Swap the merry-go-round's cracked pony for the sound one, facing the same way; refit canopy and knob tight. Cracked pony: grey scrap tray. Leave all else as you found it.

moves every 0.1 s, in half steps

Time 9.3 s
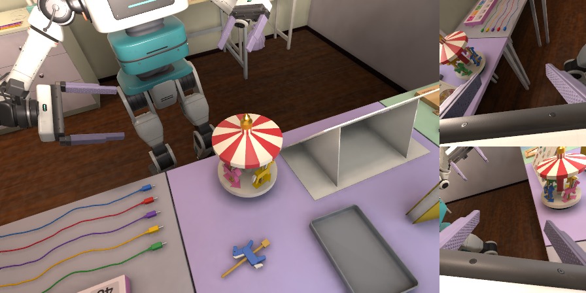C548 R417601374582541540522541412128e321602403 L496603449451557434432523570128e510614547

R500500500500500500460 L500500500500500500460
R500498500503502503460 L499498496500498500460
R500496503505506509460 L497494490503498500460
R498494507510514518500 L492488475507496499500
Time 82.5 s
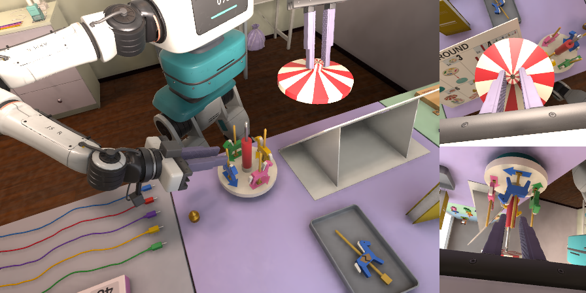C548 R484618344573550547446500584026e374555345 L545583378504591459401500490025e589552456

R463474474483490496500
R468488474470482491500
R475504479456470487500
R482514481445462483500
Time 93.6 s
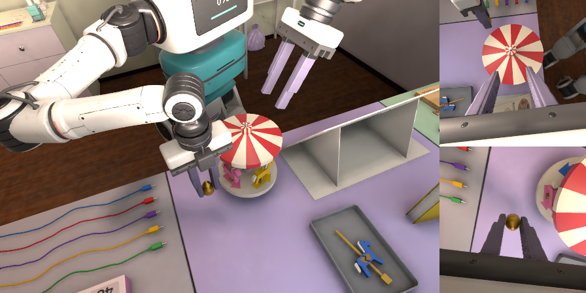C548 R476622324500600500587499549029e400564326 L518590361459589481461501592052e576557434

R545414507500462500500 L583478540496484508500e549518569
R545414507500462500500 L584478539496484508500
R543418511500460500500 L583478538498486507500
R542428520498456501500 L580478537498486507500
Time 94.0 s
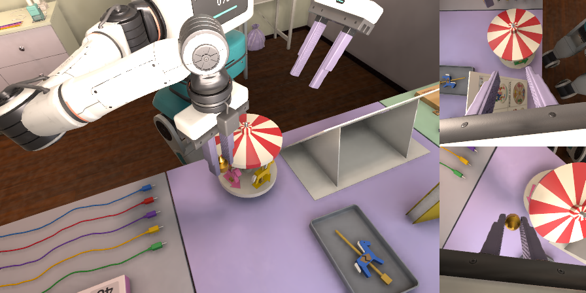C548 R485605326500600500571500570029e413559321 L535585369457586475451501587052e586560450

R541440531500448500500e552460491 L572482534498488507500
R540456548500440500500e543448496 L552488525499492506500
R537472563500434500500e547462497 L530492514500494503500
R534486576500426500500 L514496507
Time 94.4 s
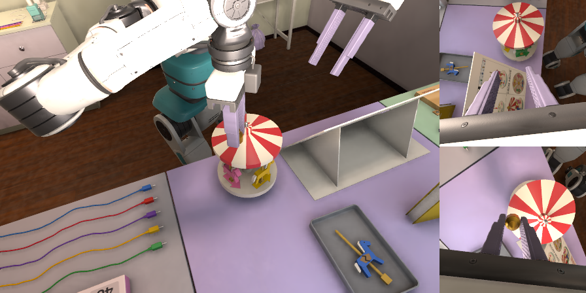C548 R494595338500600500526500597029e424550320 L547582375455584470445500583052e590561459

R532496583502422499500 L507498502
R527504576502430499500 L503498500500500500500
R521510560502444499500
R512512534500470500500
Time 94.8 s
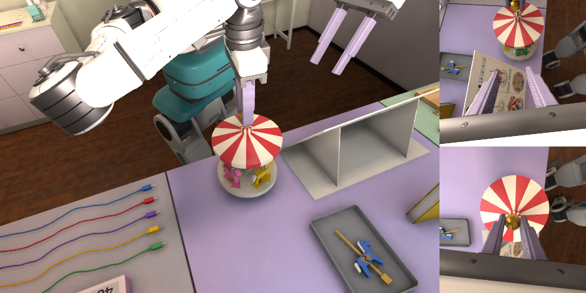C548 R500596353500600500478500598029e436550319 L547582375455584470445500583052e590561460

R505514512500492500500
hold
R499504498
hold
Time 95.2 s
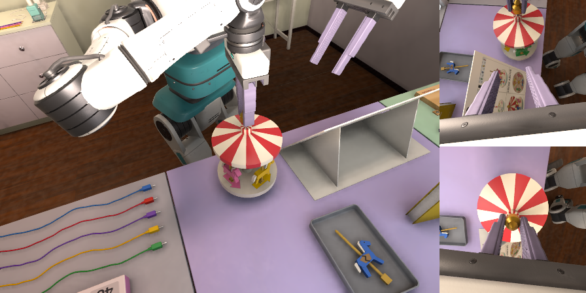C548 R500598354500600500477500597029e437551319 L547582375455584470445500583052e590561460

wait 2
R500502500
R500506500
R500510500
R500510500
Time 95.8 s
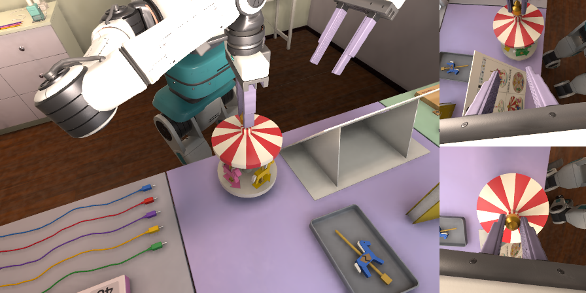C548 R500599354500600500477500597029e437552319 L547582375455584470445500583052e590561460

R500510500
R500512500
R500510500
R500506500
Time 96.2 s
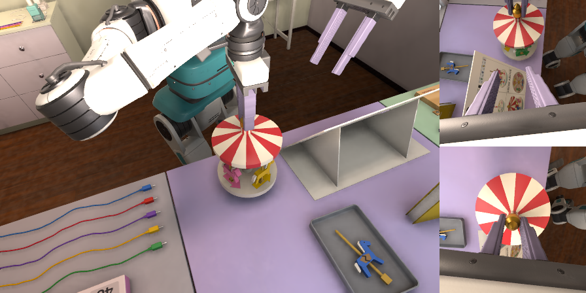C548 R500601354500600500477500597029e436553319 L547582375455584470445500583052e590561460

R500504500500498500500
hold
hold
R500502500500546500500e494492499
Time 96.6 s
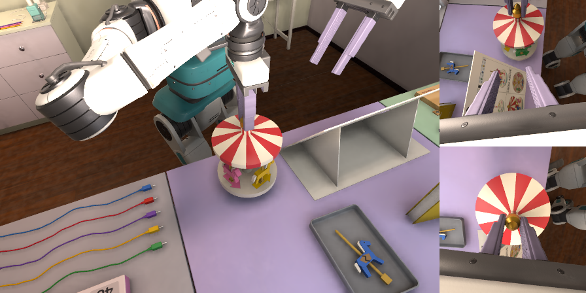C548 R500601354500600500477500597029e436553319 L547582375455584470445500583052e590561460

R500502500500592500500
R500502500500606500500
R500502500500606500500
R500502500500608500500e493484501
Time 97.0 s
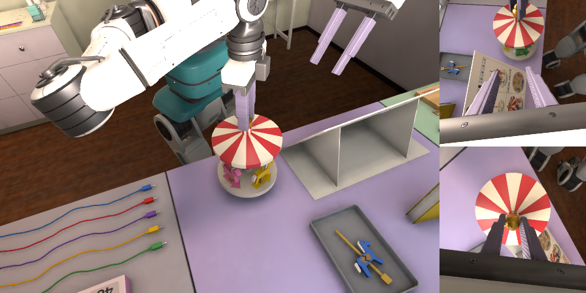C548 R500601354500600500549500587029e436551319 L547582375455584470445500583052e590561460

R500502500500608500500
R500502500500606500500
R500502500500606500500
R500502500500608500500
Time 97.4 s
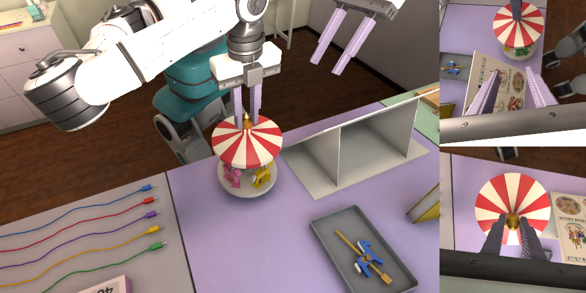C548 R500601354500600500594500534029e435548320 L547582375455584470445500583052e590561460

R500502500500608500500e493486501
R499502498500606500500
R499502498500606500500
R499502498500608500500
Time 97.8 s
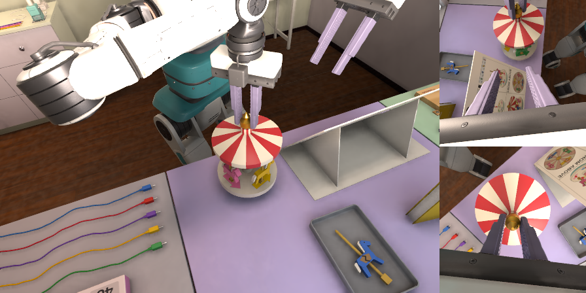C548 R500601354500600500584500445029e434546320 L547582375455584470445500583052e590561460

R499502498500608500500e494486502
R499502498500608500500
R499502498500606500500
R499502498500606500500 L499500498
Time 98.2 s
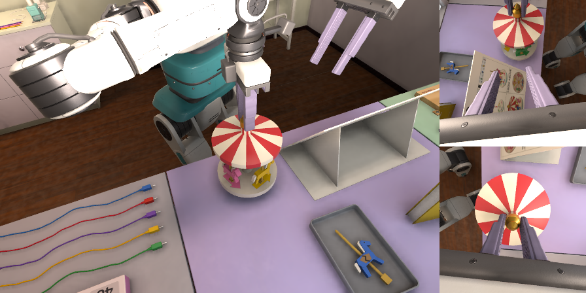C548 R500601354500600500517500402029e433543321 L547582375455584470445500583052e590561460

R500502500500608500500
R500502500500608500500e495484504
R499502498500606500500
R499502498500606500500
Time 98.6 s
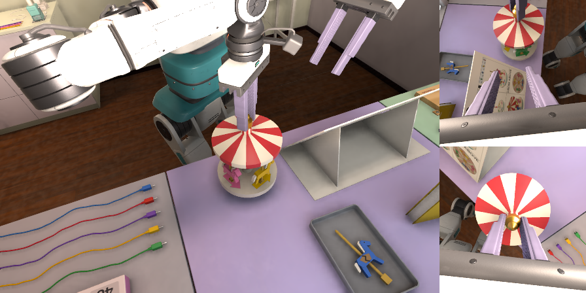C548 R500601354500600500440500420029e433540321 L547582375455584470445500583052e590561460

R500502500500608500500
R500502500500608500500e498484504
R500502500500606500500
R500502500500606500500
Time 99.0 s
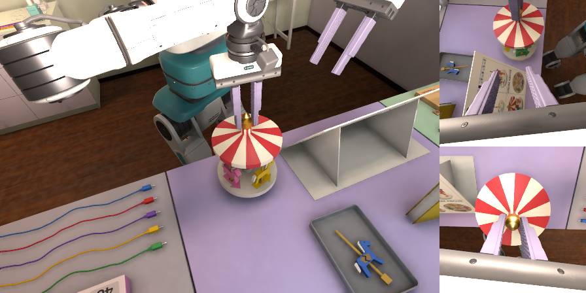C548 R500602354500600500401500489029e432537322 L547582375455584470445500583052e590561460

R500502500500608500500
R500502500500608500500e497482505
R500502500500600500500
R500502500500562500500
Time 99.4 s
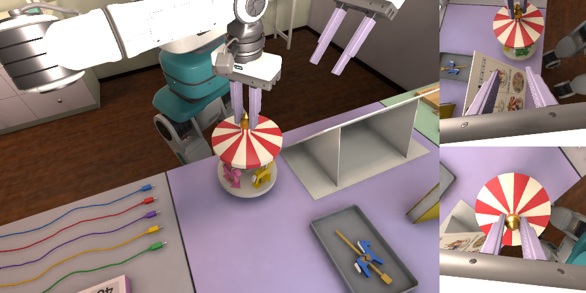C548 R500602354500600500423500564029e432534323 L547582375455584470445500583052e590561460

hold
hold
hold
R500502500500500500511
R500500500500492500500
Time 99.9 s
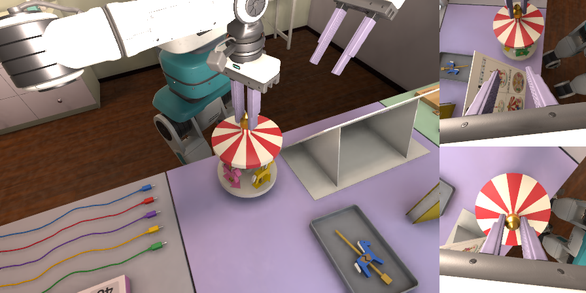C548 R500602354500600500429500571029e432534323 L547582375455584470445500583052e590561460

R500500500500454500500
R500500500500412500500
R500500500500394500500
R500500500500392500500e503510497
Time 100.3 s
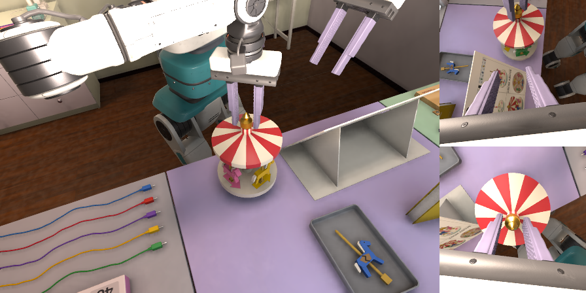C548 R500602354500600500403500523040e432537322 L547582375455584470445500583052e590561460

R500500500500394500500
R500498500500394500500
R500500500500392500500
R500500500500392500500
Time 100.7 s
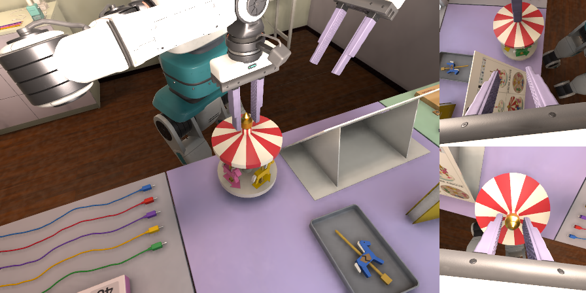C548 R500601354500600500411500454040e433540321 L547582375455584470445500583052e590561460

R500500500500392500500e500508497
R500500500500392500500
R500500500500394500500
R500500500500394500500
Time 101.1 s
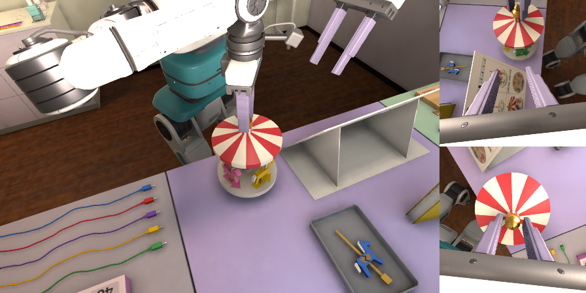C548 R500601354500600500483500401040e433542321 L547582375455584470445500583052e590561460

R500500500500392500500e500510497
R500500500500392500500
R500500500500392500500
R500502500500392500500
